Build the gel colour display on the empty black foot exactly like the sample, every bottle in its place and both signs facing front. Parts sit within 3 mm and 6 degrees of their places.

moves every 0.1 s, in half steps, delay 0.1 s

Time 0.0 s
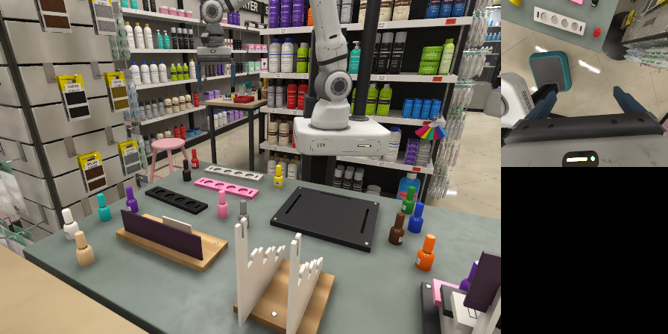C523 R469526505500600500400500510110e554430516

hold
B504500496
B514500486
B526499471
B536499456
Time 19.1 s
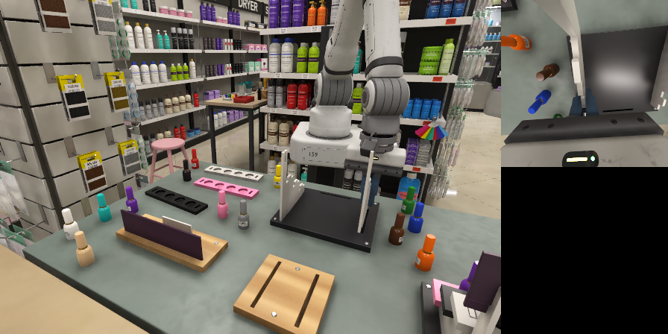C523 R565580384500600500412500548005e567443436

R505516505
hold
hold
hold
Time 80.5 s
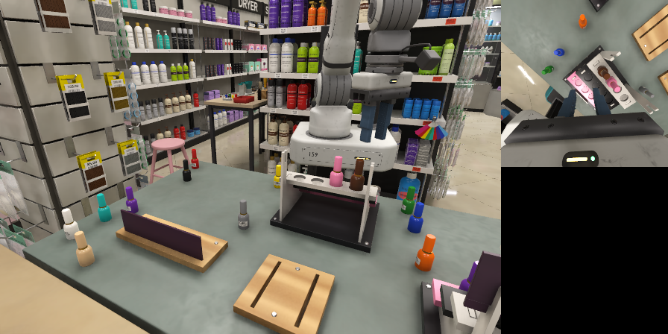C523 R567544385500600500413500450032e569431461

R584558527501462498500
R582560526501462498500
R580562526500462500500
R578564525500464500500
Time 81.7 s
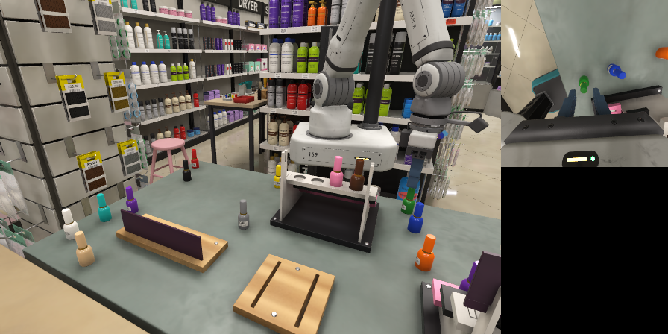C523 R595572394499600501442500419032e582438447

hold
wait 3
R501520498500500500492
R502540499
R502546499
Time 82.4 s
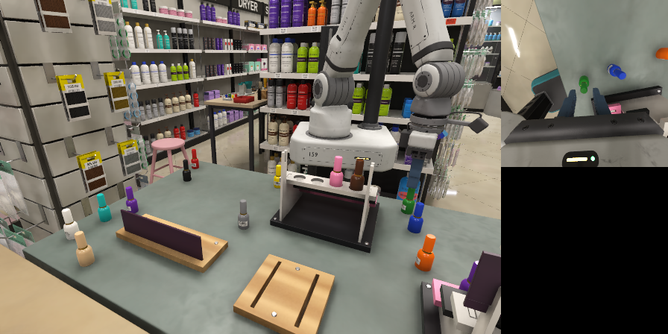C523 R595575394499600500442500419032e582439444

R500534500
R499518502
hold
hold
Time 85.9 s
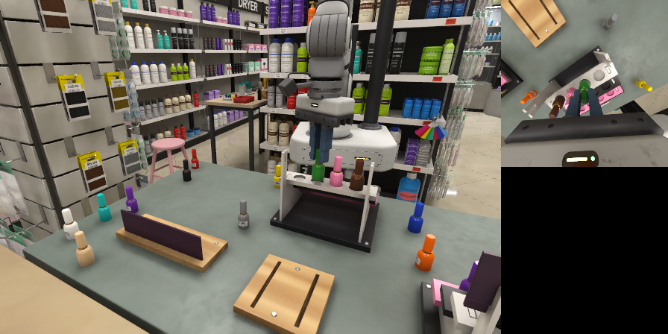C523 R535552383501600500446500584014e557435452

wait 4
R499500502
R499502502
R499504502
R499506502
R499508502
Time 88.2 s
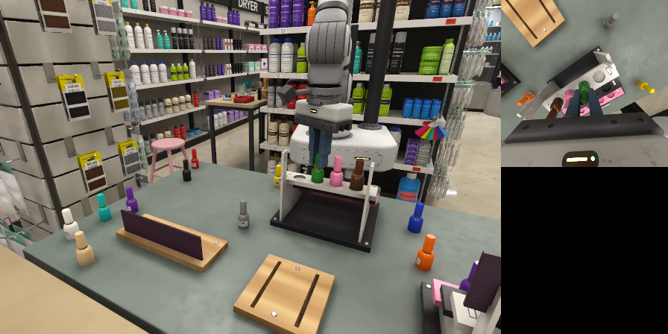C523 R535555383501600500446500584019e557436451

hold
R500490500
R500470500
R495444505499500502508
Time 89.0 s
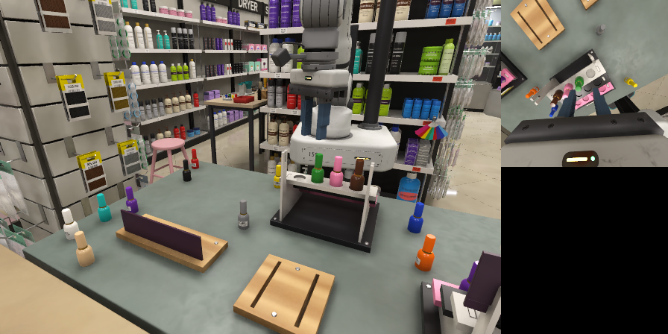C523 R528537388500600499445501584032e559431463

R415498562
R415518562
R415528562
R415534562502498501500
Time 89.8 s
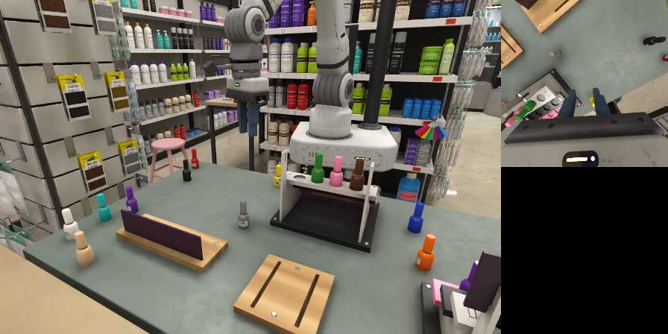C523 R493547414501600500445500583032e546433467

R415538560499498502500
R415538560
R415538560
R415538560
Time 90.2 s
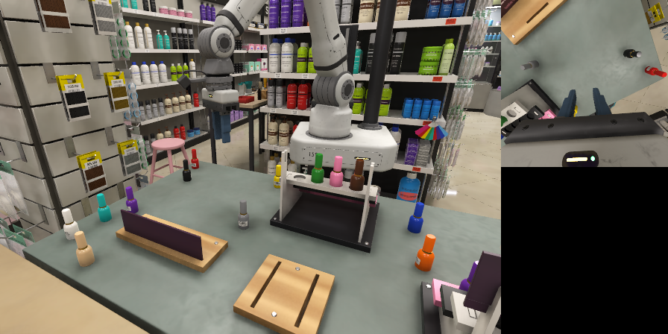C523 R476554426501600499444501583032e535436467

R415538560
R415540560
R418542558
R423544556
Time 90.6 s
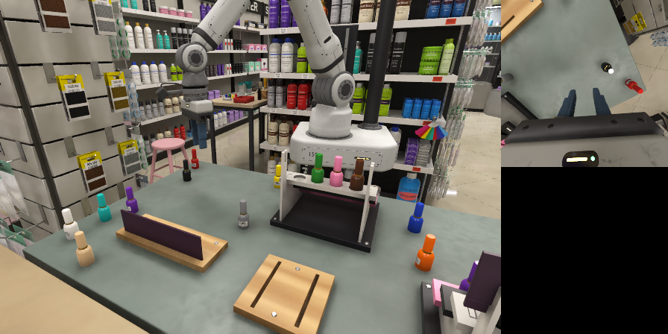C523 R458562439501600500444501583032e522442469

R435544547
R454540533
R477532515
R493522504
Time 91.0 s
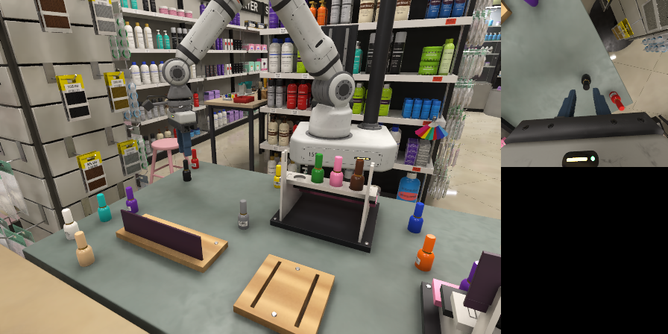C523 R448571446501600500444501583032e512448470

R500510500
hold
hold
hold
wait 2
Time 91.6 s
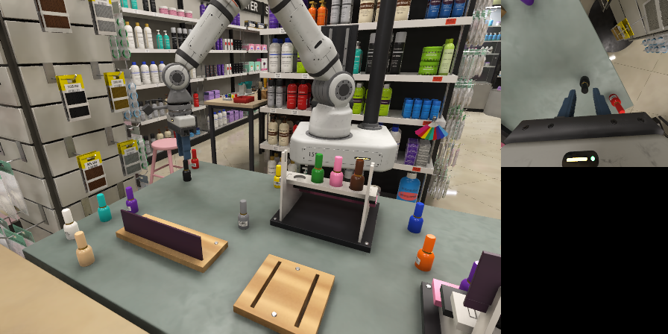C523 R448572446500600500444500583032e511449470

hold
R500522500500500500492
R500542500
R500546500
R500532500
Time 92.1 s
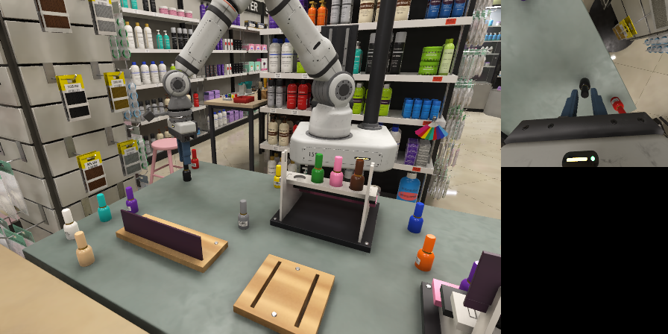C523 R448579446500600500444500583024e508452468

R500516500
R500506500
hold
R500500500500500500476
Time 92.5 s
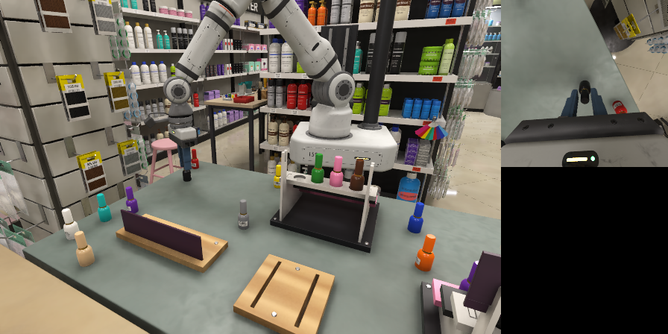C523 R448581446500600500444500583024e507453468

hold
hold
hold
hold
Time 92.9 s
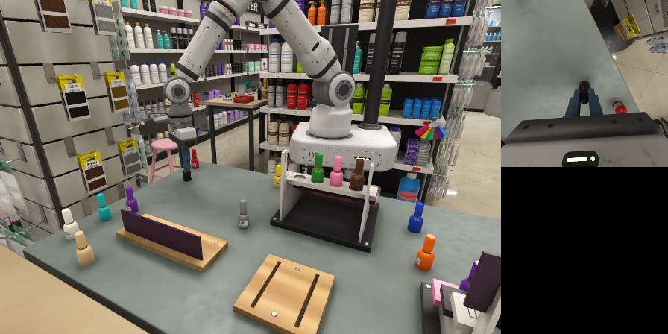C523 R448581446500600500444500583014e507453468

hold
R510480492500498500500
R526460482
R551450464500494500500
R572454449500490500500
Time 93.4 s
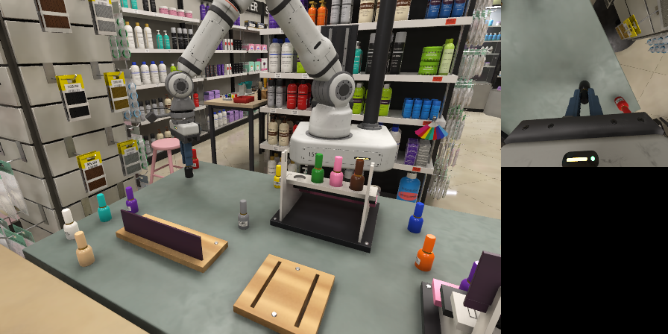C523 R453575442500600500442500582014e513448467

R583458440500488500500
R586460436501486498500
R586462436501484498500
R586466436498482499500
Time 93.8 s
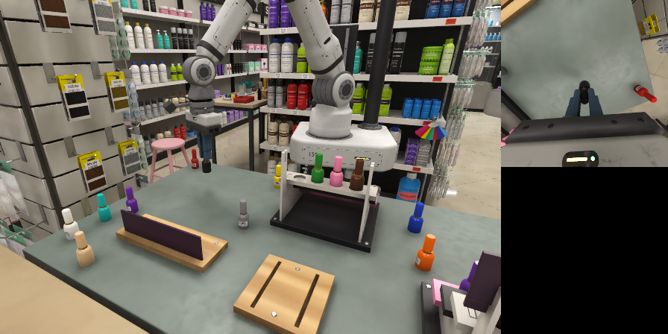C523 R471566429500600501434499576014e527441464

R588466437498482499500
R588464437499484498500
R586464434501484498500
R586466436500482500500
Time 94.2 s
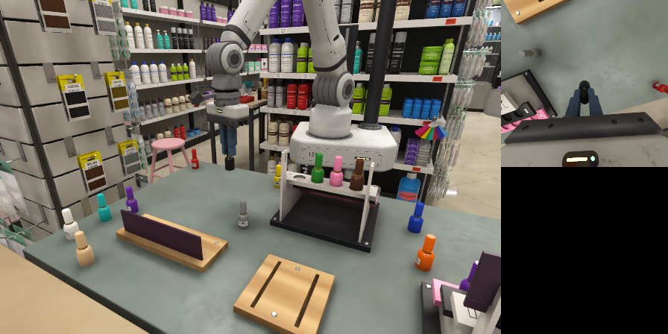C523 R489559416500600500426500567014e539436462

R588466437500482500500
R588466437499484498500
R586466434499484498500
R586468434499484498500
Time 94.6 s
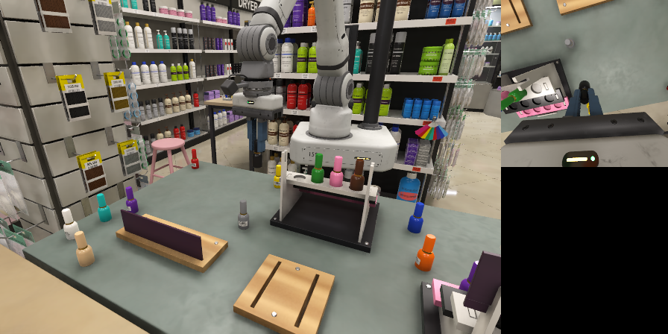C523 R507552402500600500418500557014e549434461

R586474434500486500500
R584482436500488500500
R566500449498492499500
R542514468499496498500
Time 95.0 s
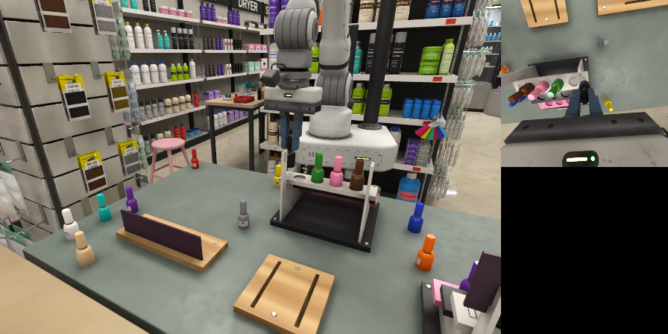C523 R524548390499600500413499550014e555434458

R519520484
R506518493
hold
hold
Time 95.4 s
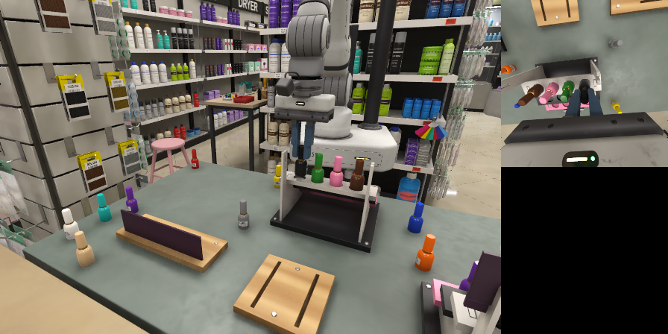C523 R526552388500600500413500550014e555435455

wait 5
R499502502
R498506501
R498508501
R500506500
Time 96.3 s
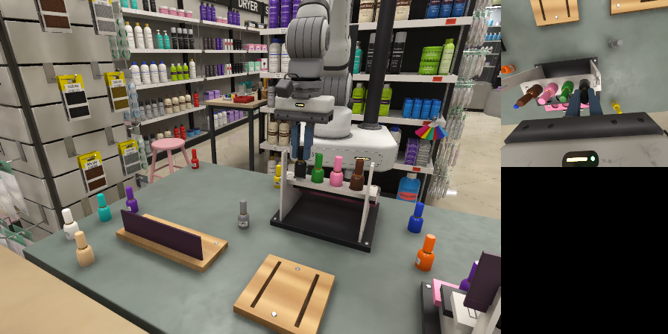C523 R526553388500600500413500550014e554435454

R500506500
R500508500
R500508500
R500508500
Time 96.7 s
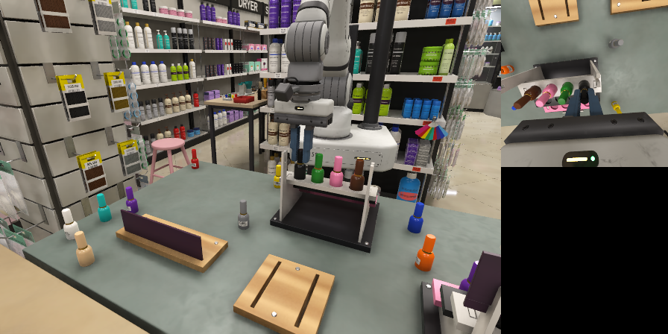C523 R526555388500600500413500550014e554435453

hold
hold
R500502500500500500510
hold
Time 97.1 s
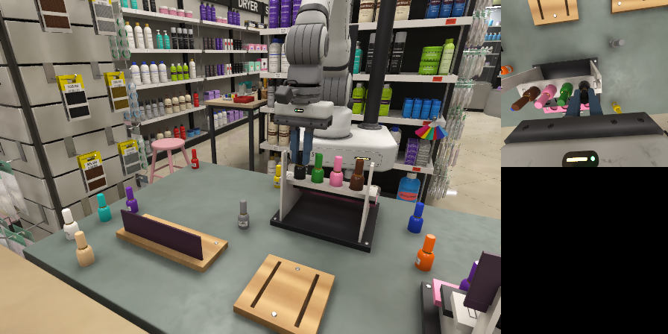C523 R526555388500600500413500550014e554436453

hold
hold
R500496500
R499476502
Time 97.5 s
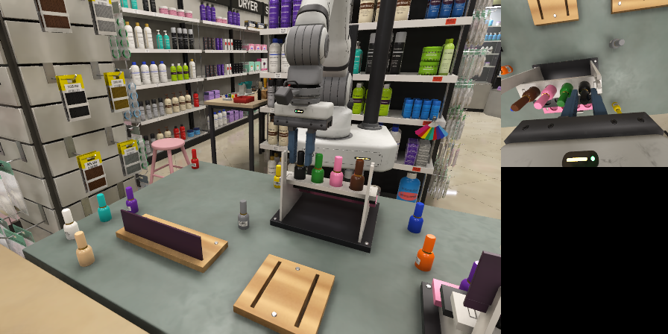C523 R526555388500600500413500550024e554436453

R499450502500506500508
R499426512500526500500
R496420524500550500500
R492438544500566500500
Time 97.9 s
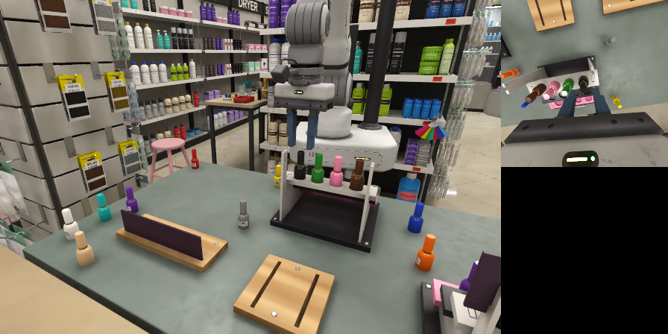C523 R526542390500600499424500564032e557432462

R490468561500574500500
R489498572502578501500
R489518572502578501500
R488532567500576500500
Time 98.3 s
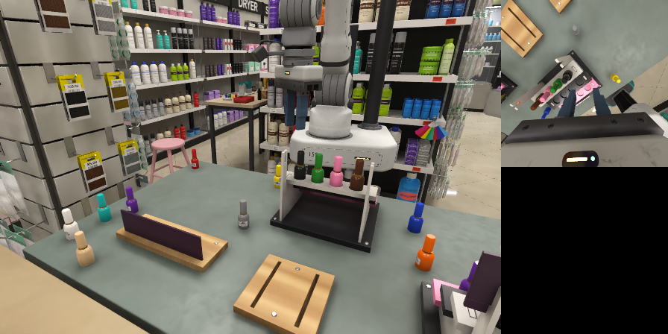C523 R523540404500600500469500595032e560429472

R488540565500576500500
R488544565500578500500
R490544561500578500500
R490546559500576500500
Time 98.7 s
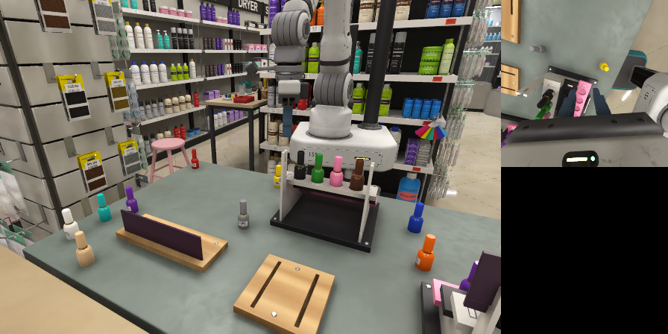C523 R521549417500600499524501597032e560428476

R491552558502576501500
R492558552502578501500
R494562546500574500500
R494566536500558500500
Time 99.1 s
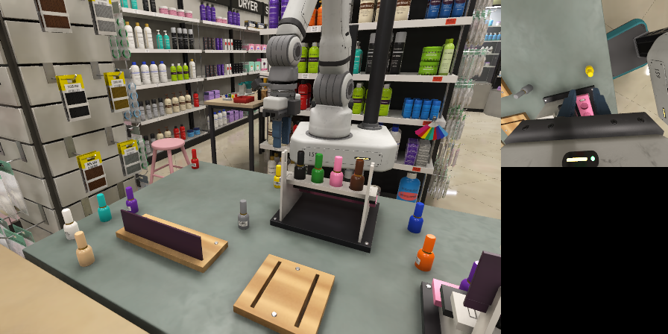C523 R519560428500600499571500570032e556429474

R495566526500538500500
R497552512502518501500
R499532504
R501514502500500500500
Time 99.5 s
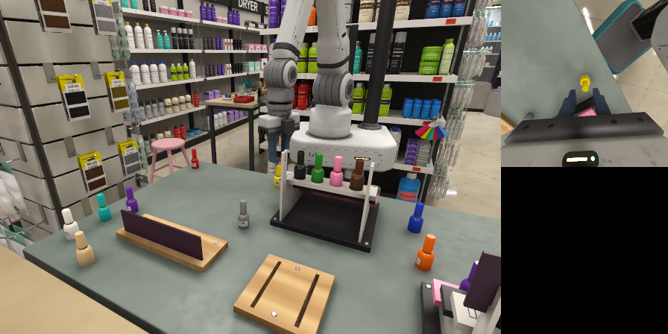C523 R519571432500600500583500556032e549432467

hold
hold
hold
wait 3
R501520498500500500492
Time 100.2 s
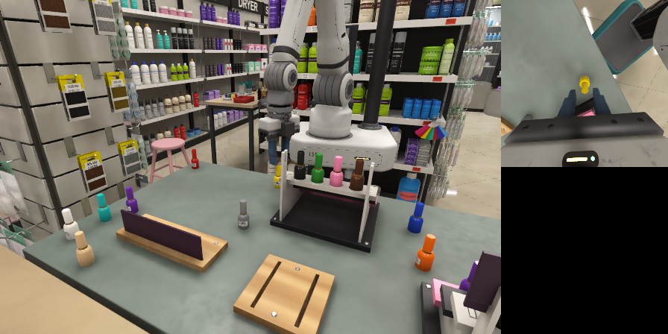C523 R519572432500600500583500556032e549432467

R501540498
R500546500
R500534500
R501518502
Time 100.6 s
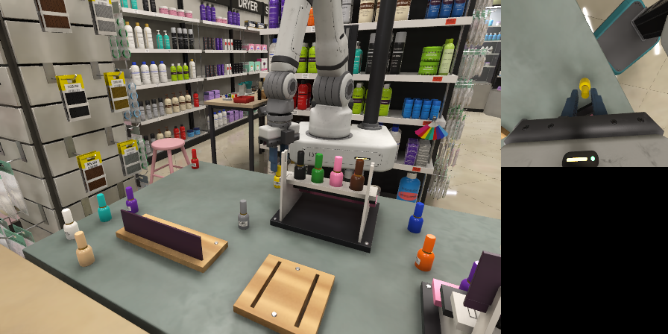C523 R519579432500600500583500556024e543436460

hold
hold
R500498500500500500476
hold
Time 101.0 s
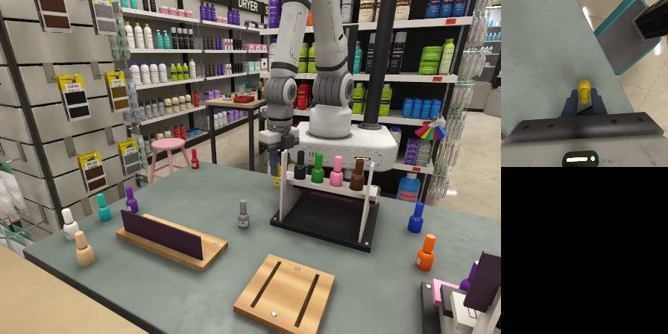C523 R519581432500600500583500556024e542436459

hold
hold
hold
hold
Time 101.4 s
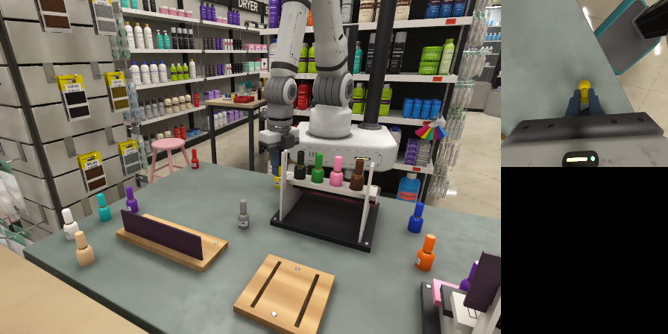C523 R519581432500600500583500556014e542436459

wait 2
R503474497500494500500
R510450494500486500500
R524442488500462500500
R537450479500436500500
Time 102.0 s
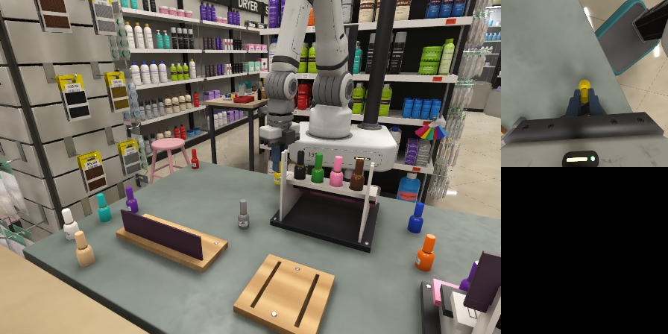C523 R520574431500600500578500562014e549432465

R543462472500422500500
R546472475498420499500
R546480475498422499500
R547486473501422498500
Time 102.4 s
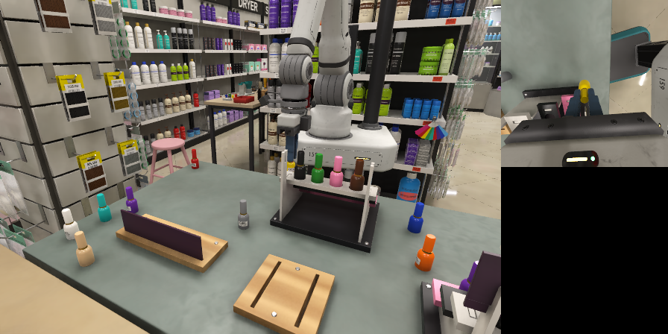C523 R529567426500600499534501594014e557430470

R546488469501422498500
R546488469501422498500
R544486468500422500500
R541486465500420500500
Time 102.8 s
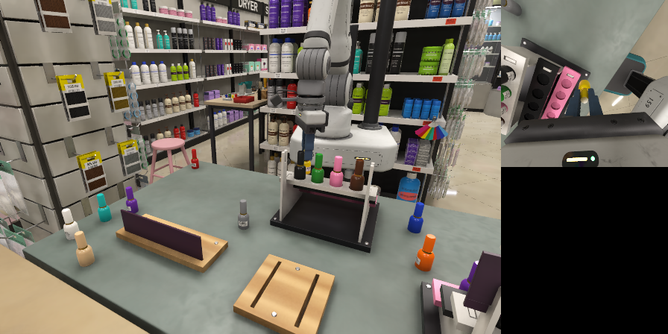C523 R539564420500600500478500597014e561430469

R538488461500420500500
R536488458501422498500
R532488457501422498500
R529486454499420498500
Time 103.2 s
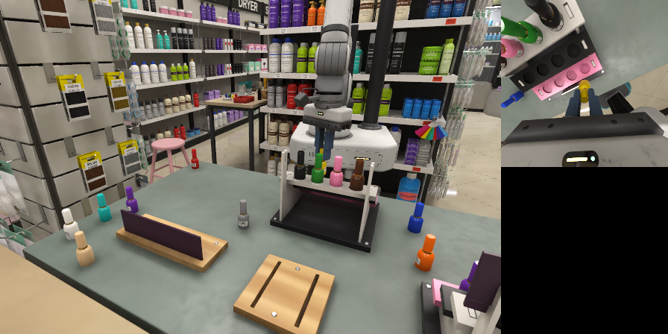C523 R547561411500600501428499570014e564430467

R525486453498420499500
R524488451500422500500
R522488450500422500500
R521488448500422500500
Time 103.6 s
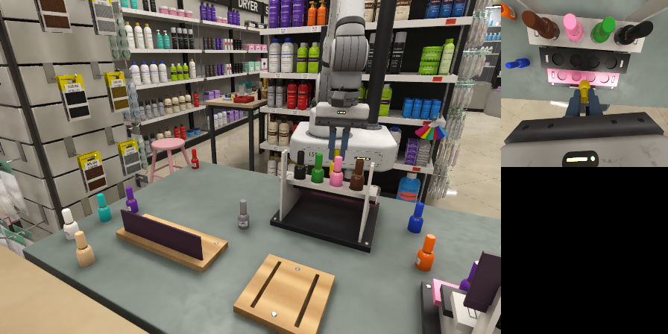C523 R552559401500600500402500519014e565431462

R520488443500422500500
R521492439500424500500
R519502445500446500500
R516510457498470499500
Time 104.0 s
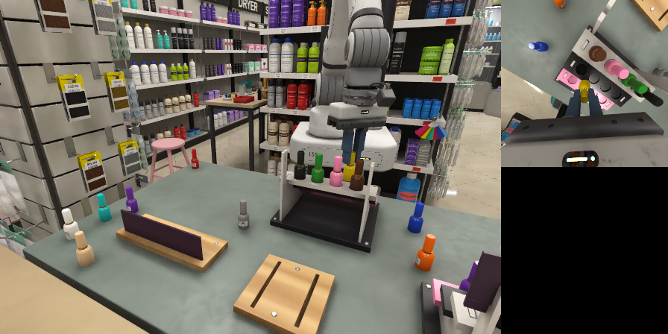C523 R557557389499600501406500465014e566434454

R509514475498488499500
R503514490
R501508498
R500502500500500500500
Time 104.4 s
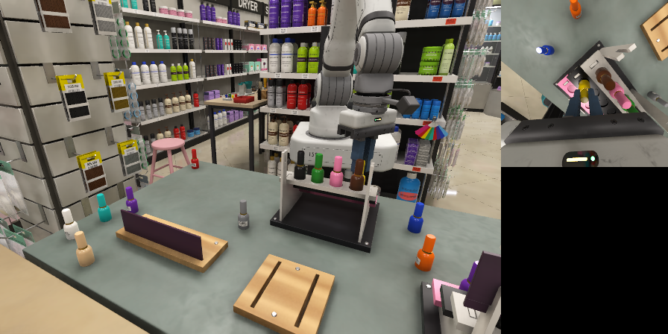C523 R558560385500600500409500457014e566435451

R499500502
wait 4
R502502501500498500500
R502504501500496500500
R502506501500496500500
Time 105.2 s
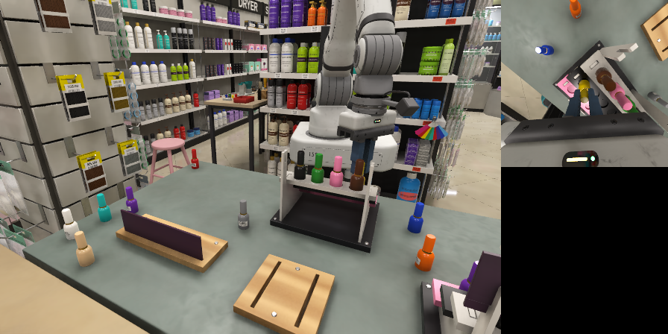C523 R558560385500600500410500457014e566435450

R502506501
R502508501
R500508500
R500508500
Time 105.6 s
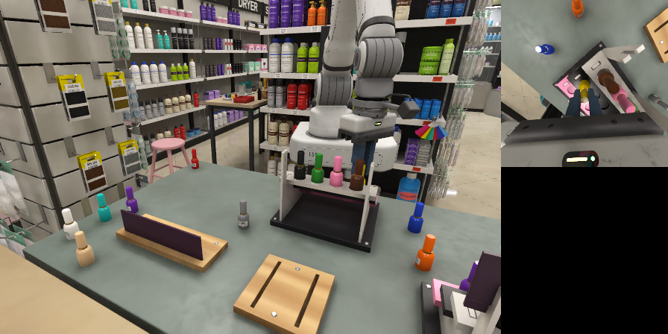C523 R559562385500600500410500455014e566436449

R500508500
hold
hold
R500504500500500500510
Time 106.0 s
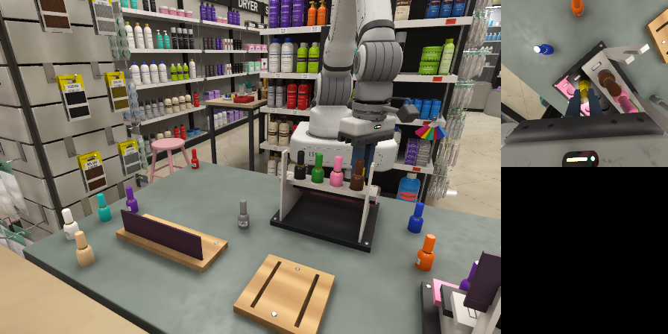C523 R559563385500600500410500455014e566436448

hold
R500502500
hold
R500494500
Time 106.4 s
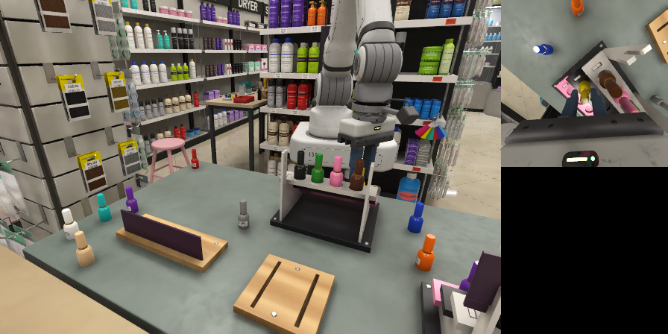C523 R559563385500600500410500455024e566436448

R500476500
R502450501500504500508
R511422499500520500500
R525412492500538500500
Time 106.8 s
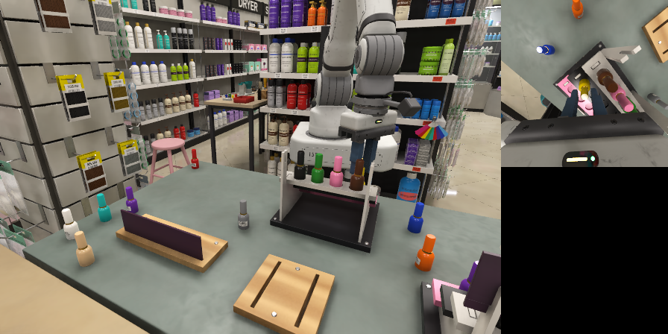C523 R559556385500600500409500458031e567434455

R552440483500550500500
R577484475501558498500
R588528472502560499500
R585556471500562500500
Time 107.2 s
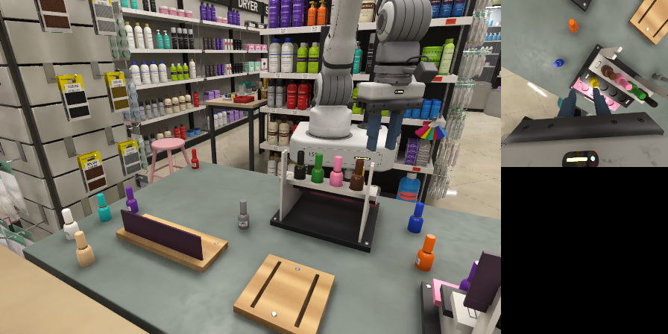C523 R571547381500600500400500494032e571434455

R577574475500562500500
R570580480501558498500
R550578485501544498500
R529572491498528499500
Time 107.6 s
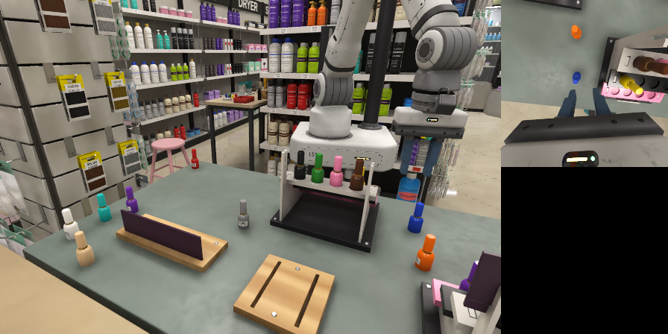C523 R587562376500600501406500535032e578440441

R513552497498514499500
R504532499
R500514500
hold
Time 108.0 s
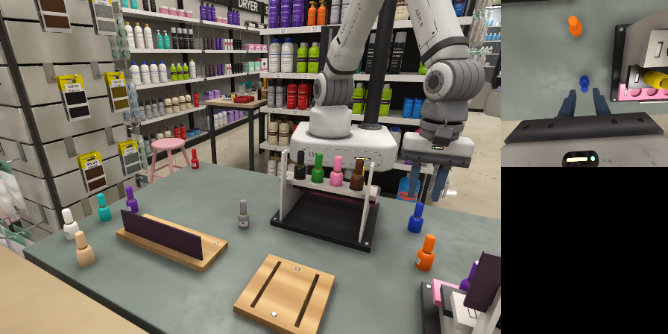C523 R589572375500600500410500544032e579443436

R500500500
hold
hold
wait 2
R500520500500500500492
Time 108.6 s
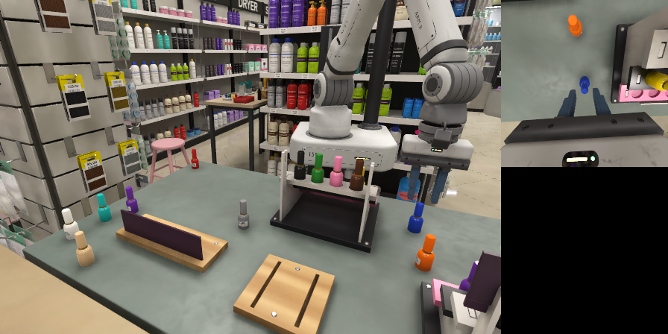C523 R589572375500600500410500544032e579443436

R500542500
R500546500
R500534500
R500516500
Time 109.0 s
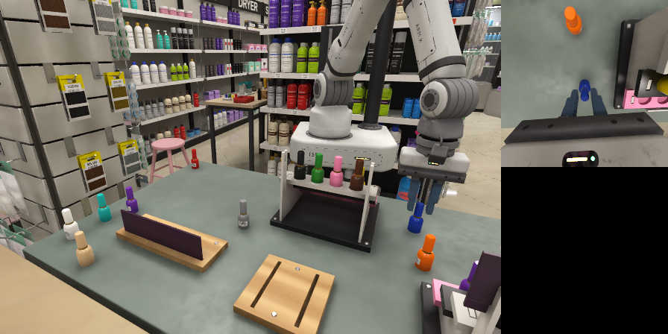C523 R589580375500600500410500544024e580447431

hold
R500500500
R500500500500500500476
hold
hold
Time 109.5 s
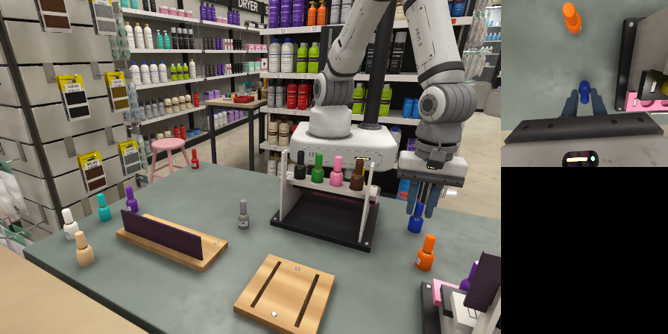C523 R589581375500600500410500544023e580448430

hold
hold
hold
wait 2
R497476512500498500500
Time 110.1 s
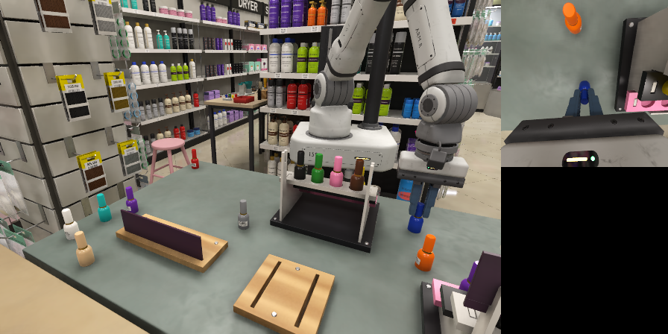C523 R589581375500600500410500544014e580448430

R489454524500496500500
R477440554500490500500
R464442577500482500500
R457446590500476500500
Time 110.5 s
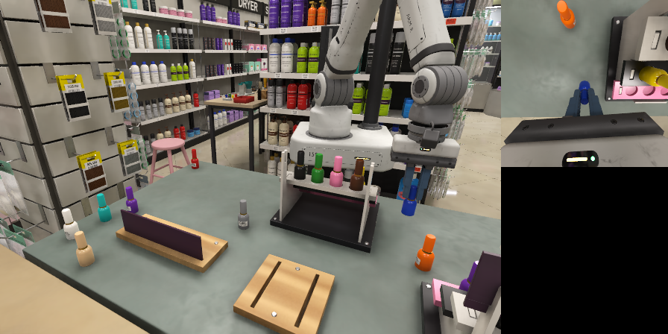C523 R585570385500600500407500537014e577439443

R451446588502474501500
R437444566502474501500
R420442534502474501500
R410444496502472501500
